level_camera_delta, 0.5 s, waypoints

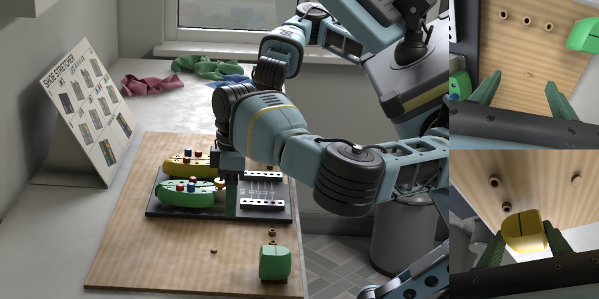R 127 687 1740, -2 91 40, -100 -5 6, 60. L 35 640 1233, 0 100 0, -5 0 -100, 72. Base. Camera 757, 1 39 92, 100 -3 0

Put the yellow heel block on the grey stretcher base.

R492489415434498502490 L500500500
